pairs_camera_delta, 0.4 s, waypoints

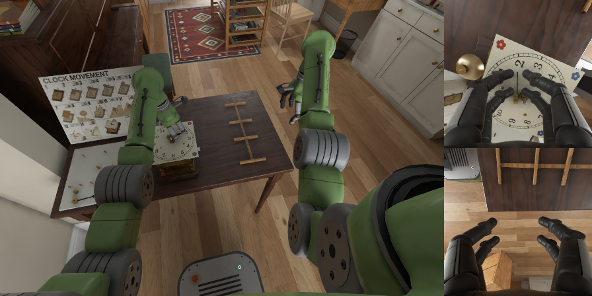R 270 -137 747, 0 57 82, -22 -80 55, 70, tips 19 -43 147, 18 43 147, -18 43 147, -18 -43 147. L -180 -68 778, 15 48 86, 54 69 -48, 13, tips 19 14 147, 18 -15 146, -18 -14 147, -18 14 147. Base. Camera 752, 0 -57 -82

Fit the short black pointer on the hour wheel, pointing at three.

R: position x=-1 y=+0 z=+0 grip=-1 thumb thumb_x=+0 thumb_y=+0 thumb_z=+0 index index_x=+0 index_y=+1 index_z=+0 middle middle_x=+0 middle_y=+0 middle_z=+0 ring ring_x=+0 ring_y=+0 ring_z=+0 | L: position x=-1 y=+5 z=+7 grip=-1 thumb thumb_x=+0 thumb_y=+0 thumb_z=+0 index index_x=+0 index_y=+0 index_z=+0 middle middle_x=+0 middle_y=+0 middle_z=+0 ring ring_x=+0 ring_y=+0 ring_z=+0 | base forward=+0 left=+0 turn_left=+0.0
